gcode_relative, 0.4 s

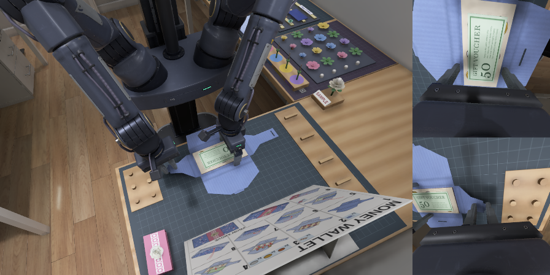R 432 -172 50, 0 17 -98, 1 -98 -17, 20. L 430 35 13, 0 0 -100, -100 -1 0, 99. Base. Camera 799 -152 694, -54 16 -82, 38 92 -7

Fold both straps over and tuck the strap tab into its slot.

T1 G91 G1 X0.1 Y7.5 Z9.8 A0.0 B0.0 C0.0 S20.0
T2 G91 G1 X0.2 Y-0.3 Z-0.1 A0.0 B0.0 C0.0 S99.6
